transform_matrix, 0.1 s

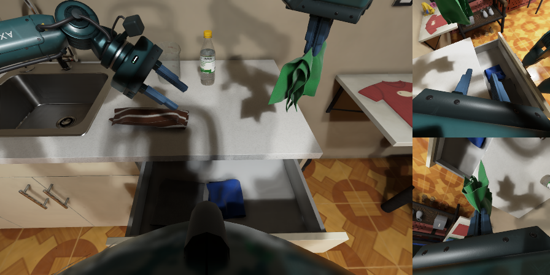R 489 -205 1240, 24 -22 -95, 68 73 0, 3. L 466 66 1143, -8 -76 -65, -85 39 -35, 41. Base. Head 0 48. Camera 108 0 1403, 67 0 -74, 0 -100 0
right matrix: -0.695 0.679 0.235 0.489 0.644 0.734 -0.217 -0.205 -0.320 0.000 -0.947 1.240; gripper: 0.003
left matrix: -0.520 -0.850 -0.078 0.466 -0.523 0.389 -0.758 0.066 0.675 -0.354 -0.647 1.143; gripper: 0.041
base: 0.000 0.000 0.000
head: 0.002 0.837

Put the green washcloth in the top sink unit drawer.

right matrix: -0.634 0.741 0.223 0.497 0.702 0.672 -0.237 -0.189 -0.326 0.007 -0.945 1.244; gripper: 0.004
left matrix: -0.421 -0.906 -0.045 0.474 -0.512 0.278 -0.813 0.066 0.749 -0.319 -0.581 1.151
head: 0.002 0.836
